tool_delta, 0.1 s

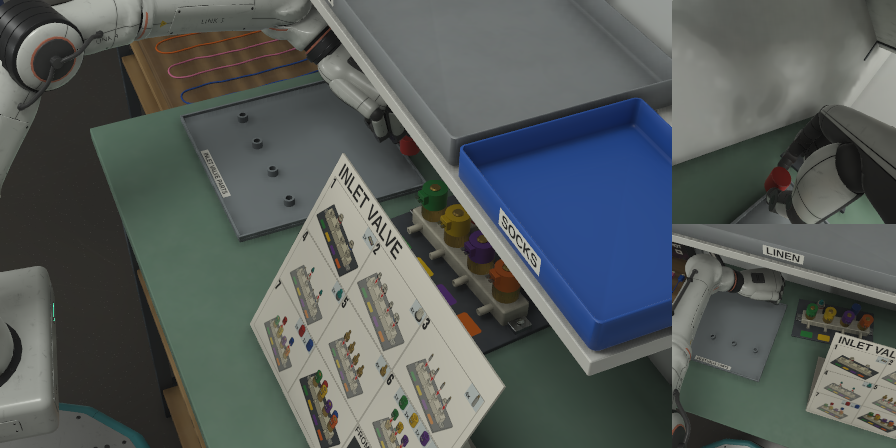R 89 1064 1368, 31 95 1, 75 -24 -62, 15, tips 21 41 176, 22 90 177, 9 64 89, -14 61 79, -31 59 72. Base. Camera 1130, -2 68 74, 100 3 0

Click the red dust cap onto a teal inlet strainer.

R483553502499500503485t502512497i502489497m500500500r500500500l501500501 B500500500
